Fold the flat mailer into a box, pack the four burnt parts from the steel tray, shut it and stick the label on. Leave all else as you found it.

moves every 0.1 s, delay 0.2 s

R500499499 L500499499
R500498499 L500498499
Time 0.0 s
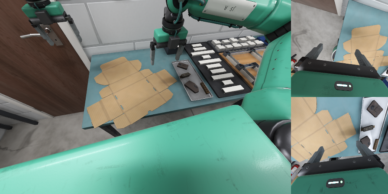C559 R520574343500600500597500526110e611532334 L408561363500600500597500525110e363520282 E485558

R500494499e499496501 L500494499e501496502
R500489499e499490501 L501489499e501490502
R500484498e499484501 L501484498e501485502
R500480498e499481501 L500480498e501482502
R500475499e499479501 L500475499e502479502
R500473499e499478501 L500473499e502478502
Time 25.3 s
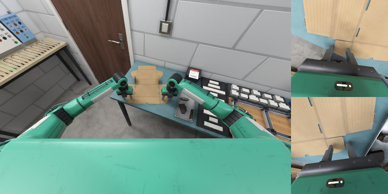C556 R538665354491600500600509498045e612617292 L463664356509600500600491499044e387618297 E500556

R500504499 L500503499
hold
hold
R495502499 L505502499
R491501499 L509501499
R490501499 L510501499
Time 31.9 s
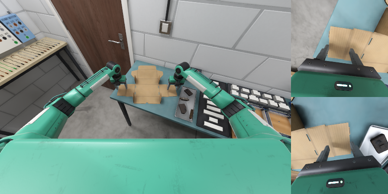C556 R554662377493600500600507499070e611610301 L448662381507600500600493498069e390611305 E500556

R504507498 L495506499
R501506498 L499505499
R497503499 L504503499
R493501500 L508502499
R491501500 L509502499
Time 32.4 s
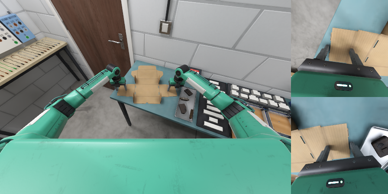C556 R556666378493600500600507499070e611611300 L447665381506600500600494498070e390611305 E500556

R493501499 L507502499
R494501499500500501500
L506501499
hold
hold
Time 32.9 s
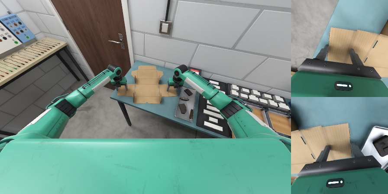C556 R555666378495600500600505498071e610611301 L448665381505600500600495499071e391612306 E500556

R494497499 L506498499
R494493499 L506494499e500497503
R493488500 L506488499
R491484499 L508483498
R489481498 L511481498
R488481498 L512482498
R493486499 L507487499
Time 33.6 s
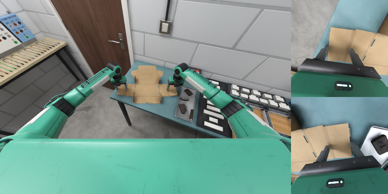C556 R554661378495600500600505498071e610609302 L448660381505600500600495499071e390609307 E500556

R499495499 L500495499
R506508499 L493508499
R509519499 L491520499
R507522499 L493522499
R502518499 L497518498
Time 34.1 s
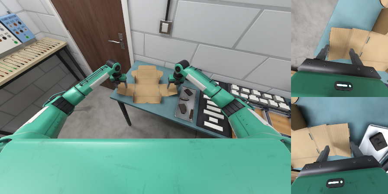C556 R554660378494600500600506498070e611609301 L448659381506600500600494498069e389610306 E500556

R496509499 L504510498
R492500499 L509500499
R490490499500500498500 L511491499500500502500
R489480500500500495500 L512481499500500505500
R483476499500499494500 L517476499500501506500
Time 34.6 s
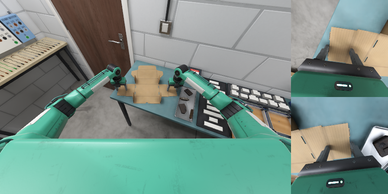C556 R555666378495600500600505498071e610611301 L448665381505600500600495499071e390611306 E500556

R477478498500499494500 L523478498500501506500
R470485499500499496500e480494517 L529484498500501503500
R465492499500499499500 L535491498500501500500
R462500499500499503500 L539500498
R467502500500500504500 L535503500500500496500
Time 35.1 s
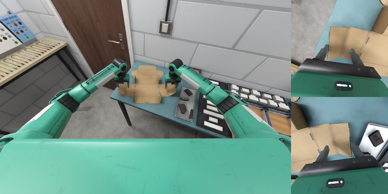C556 R544655379509600500600491499070e602607310 L458654381491600500600509498070e399607314 E500556

R470502499500500504500 L531502498500500496500e518502506
R473505498500500504500 L527505497500500496500
R479511498501500504500 L521510498501500496500
R484514499501500505500 L516514499501500495500
R489515500500500506500 L512515499500500494500
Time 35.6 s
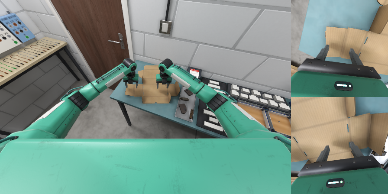C556 R529658378503600500600497499070e593610311 L473657380497600500600503498069e408609315 E500556

R493513500500500506500 L507514499500500494500
R496508499 L503508499500500496500
hold
hold
hold
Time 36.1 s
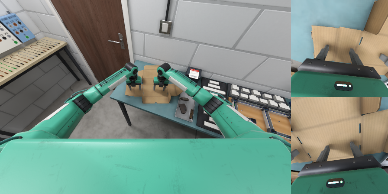C556 R526664378495600500600505499070e591613310 L476663380505600500600495498069e409612313 E500556

hold
hold
L499500498
hold
L500499498
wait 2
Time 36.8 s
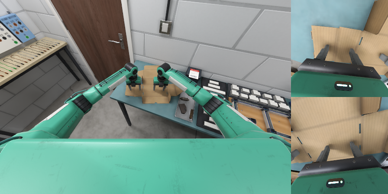C556 R526664378495600500600505499070e591613310 L476663380505600500600495498069e409613313 E500556

R500491499 L500483499
R500482499 L501465498501501500500
R500476499 L505455495503506502500
R500473499500499501500 L512455490505513505500
R501471501500493501500 L524465481508521508500e507484513
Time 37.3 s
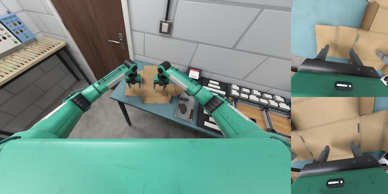C556 R526656378495600500600505499070e592611311 L478649379503600503600498492069e408609315 E500556

R503471503500485500540 L535478472510527511509e512487512
R507475509501476499500 L540486468511530512500
R512481515501469499500 L540489467512530512500
R515488520501465499500e503476513 L540490468512530511500
R516493522501465499500 L541491469511529511500
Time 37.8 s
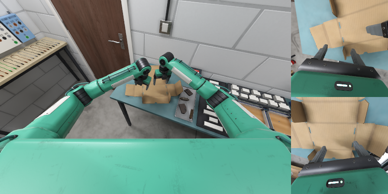C556 R529644382496600499595504532110e594603316 L495639365490597523584521450078e414603321 E500556

R517495523501465499500 L543493472511529512500
R516496523502465499500 L546495476512530512500
R516498523502465499500 L548497481512530512500
R515502521501465499500 L550498486511530511500e540481510
R511511516501465499500 L550500489511529511500e539480508
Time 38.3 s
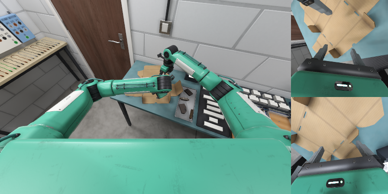C556 R538642395498600499555502584110e594593321 L519636351490586550538550422078e432596327 E500556

R507519510502466499500 L549503491511527510500e539483504
R503523503502472499500 L543514494507517506500
R501522500501480499500 L533525499502506502500
R499519499501489499500 L518530502
R498514499 L505528504
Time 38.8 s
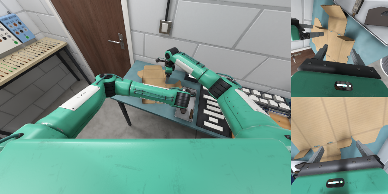C556 R541652401500600500503500600110e592593322 L543643348499576565500565424078e453592327 E500556

R498507498 L498518503500500499500
hold
hold
hold
R499492499 L498482495
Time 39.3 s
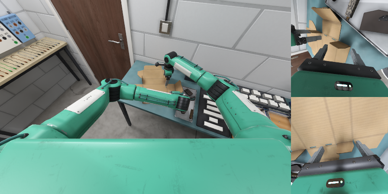C556 R541657400500600501499499600110e591594321 L545650350499576565500565424078e454595325 E500556

R499485500 L493465493
R499479499 L478464495e479483511
R499477498 L460475500499498499500e464487511
R499475498 L449486505495487495500
R501476497500502500500 L445494508490476490491
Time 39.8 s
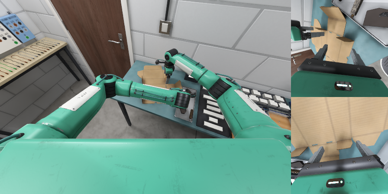C556 R541649401500600501500499600110e592592322 L536637348500577564502564423078e445590329 E500556

R508480492499514501500e510493499 L445498510488470488500
R513485487499528501460 L446499512488469488500
R516491483498534501500 L447500515488469489500
R517497481498534501500 L447501518488470489500
R518499481498534501500 L448502522488470488500e462509487
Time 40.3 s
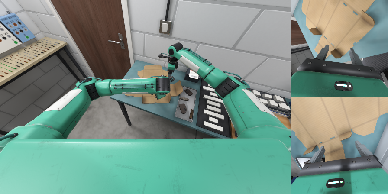C556 R547640396499600500533501594082e600590319 L507636355489590543553542426069e421598325 E500556

R517499482499535502500 L449502524488470488500e465507487
R517499482499535502500 L450501524488470488500e468506487
R518500481498535501500 L450502523489470488500
R518500482498534501500 L451503524489469488500
R517501483498534501500 L452507523489470489500
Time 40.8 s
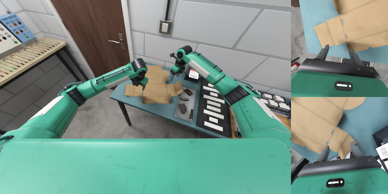C556 R558640385495600499587505549070e612596310 L477637369496599513595508468069e402602317 E500556

R514503485498535501500 L461520521491477491500
R511506488499532501500e509508487 L473534517494484493500
R508508492499520501500e506505491 L486538511497491496500
R504509495 L496532506
R501505497500501500500 L501519501
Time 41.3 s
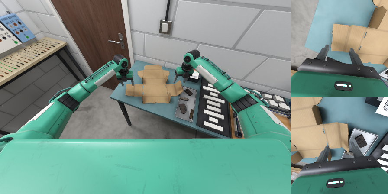C556 R564643379493600500600507500070e618600302 L462652379508600500600492501069e395608311 E500556

hold
L499499499
L499499499
R500501499 L500501499
R500507499 L501509499
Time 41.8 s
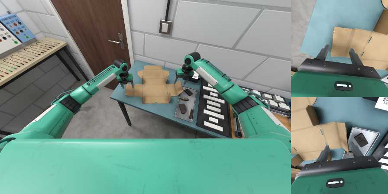C556 R564644379493600500600507500070e619601301 L462655380507600500600493501069e396609310 E500556

R500513499 L501517499
R498517499 L501519499
R496519499 L500517499
R491520499 L500512499
R487520499 L501507499
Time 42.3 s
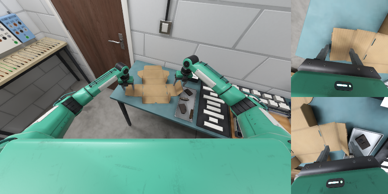C556 R563653379493600500600507500070e617603300 L463664380507600500600493501069e398612309 E500556

R486521499 L501503499
R486522499 L501501499
R489519499 L502501499
R492514499 L503501499
R493507499 L505501499
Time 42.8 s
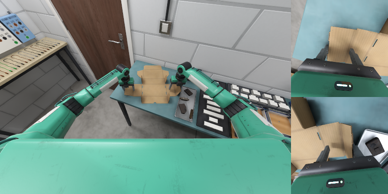C556 R557664379493600499600507500070e612609301 L463665380506600500600494501070e399613309 E500556

R493502499 L506501499
R495500500 L507501498
R496500500 L506501498
hold
hold
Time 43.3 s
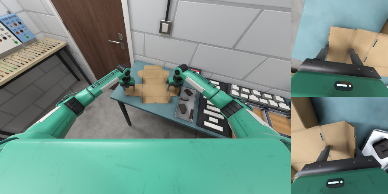C556 R555666379494600500600506500070e610610302 L464665380506600500600494501071e400613309 E500556

R487499499 L494500498
R476499499 L484500498
R471499498 L479500499
R472499498 L479499498e487495497
R474498499 L482499498
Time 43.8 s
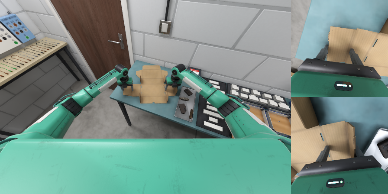C556 R548666379494600500600506500071e606611304 L458665380506600500600494500070e395612307 E500556

R478498499 L486498499500500499500
R486498499 L496491499500500501500
L506483499500500503500
L515480499500500507500
R497499498 L520481499500500509500
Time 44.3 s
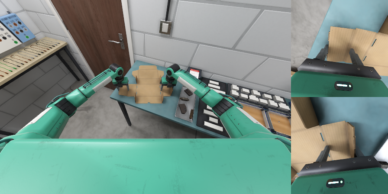C556 R541666379494600500600506500071e602612306 L452662380503600500600497501071e392610307 E500556

R498498499 L526483499500500506500
R499496499 L529488499500501502500
R500489499500500498500e500493506 L528494498
R500481499500500495500 L525497499500500498500
R495475499500500493500 L520500499
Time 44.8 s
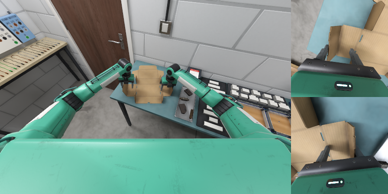C556 R541664379495600500600505500070e602610306 L464654380493600500600507500070e401607314 E500556

R488475499500500492500 L516501499
R481486499 L516503499500500498500
R477501499500500500500 L518506499500500497500
R479511498500500503500 L518511499500500496500
R482514498500500505500 L517514499501500495500
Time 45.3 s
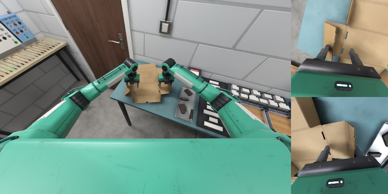C556 R535657379504600500600496500070e597608311 L474656380496600499600504501070e409609316 E500556

R487515499500500506500 L512515499501500494500
R493514499501500506500 L507514499500500494500
R497508499501500504500 L503508499500500496500
hold
hold
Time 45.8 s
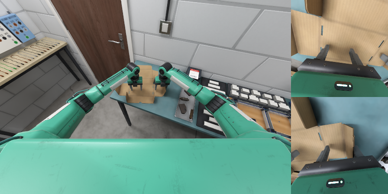C556 R529664379495600500600505500070e594612309 L479663380505600500600495500069e411613313 E500556

hold
hold
R502493498500502500500 L483499501500501501500
R505488497500504500500 L467500504500502503500e481493499
R505484498500503499500 L460500505500503503500
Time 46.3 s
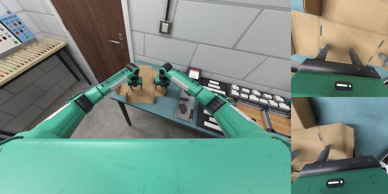C556 R529662378495600500600505498070e594612309 L474663380504600500600496500069e409613313 E500556

R503483499500501498500 L464500504500503503500
R499484499500501497500 L477504502
R496488499499501495500 L491509500
R490493499499500494500 L499507499
R484497500500499494500
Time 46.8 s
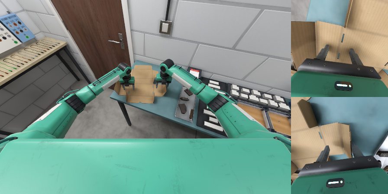C556 R530655378499600500600501495070e595609312 L462665382500600500600500496069e401610312 E500556

R481500501500500496500
R481502501e483497508
R481505500500500501500
R482507500500500502500
R483511500500500503500
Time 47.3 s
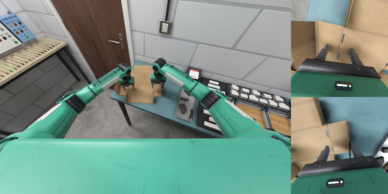C556 R521656379505600500600495496070e586608316 L462665383500600500600500496069e401611312 E500556

R485514500501500505500
R488515499501500506500
R493514499500500506500
R496509500500500504500
R499503500500500502500
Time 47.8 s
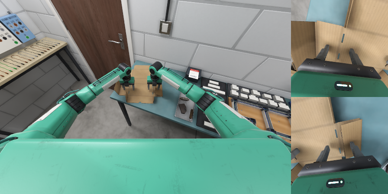C556 R514663379497600500600503496070e582612314 L462665383500600500600500496069e401611312 E500556

hold
hold
R499505499500500494500 L499487499
R499509499500500488500 L497468500
R499506498500501491500 L491453501
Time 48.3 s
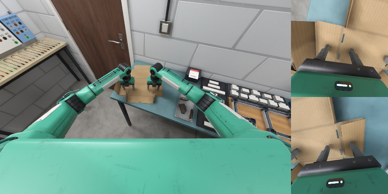C556 R513665379501600500600499496070e581612314 L462661382500600500600500496069e401610312 E500556

R500502498500501497500 L482453499500501499500
L467469500
L455491501500500498500e470490490
L464513501
L484526499
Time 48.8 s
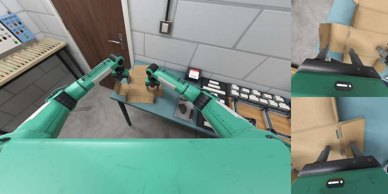C556 R513665379506600500600494495069e578611316 L448646383502600500600498496069e389603311 E500556

L508521498500501503500
L524509499500500507500
L528502499500500506500
L523501498500500504500
L520503498501500501500
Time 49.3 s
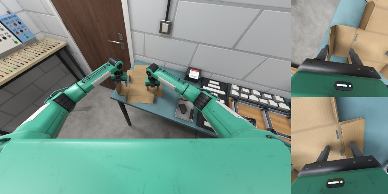C556 R513665379506600500600494495069e578611316 L452654383496600500600504495069e394606312 E500556

R501503498 L520507498500500498500
L519511498500500496500
L516514499500500496500
L512515499500500495500
L508514499500500494500
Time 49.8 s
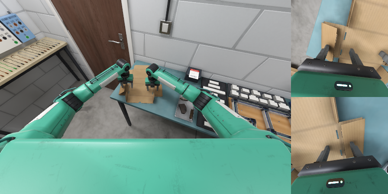C556 R513665379506600500600494495069e578611316 L462660383500600500600500495070e400609313 E500556

L504509499500500495500
hold
hold
hold
R501494498 L501483499
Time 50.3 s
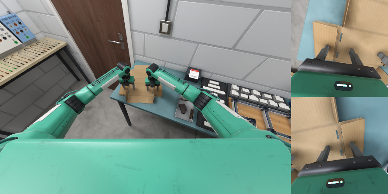C556 R513665379506600500600494495069e578611316 L463663383505600500600495495070e401611311 E500556

R501485498 L501466498500501500500
R501476499 L503455493504509503500
R501471499500498500540 L508454486508519507509e491481509
R500468500500488500500 L515463474511527510500e491483507
R500468503499476501500 L520475464512531512500
